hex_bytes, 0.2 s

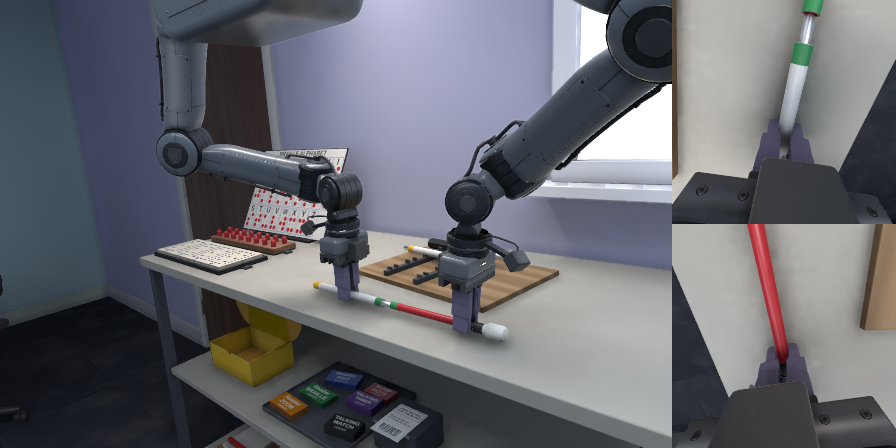R 185 338 722, -6 100 5, 70 0 71, 12. L -3 340 908, 0 100 0, -70 0 -71, 14. Base. Camera 358, -2 21 98, 100 8 0

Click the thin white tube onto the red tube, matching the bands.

800800800800800800FFF83C8017F5800800800FF3800800800
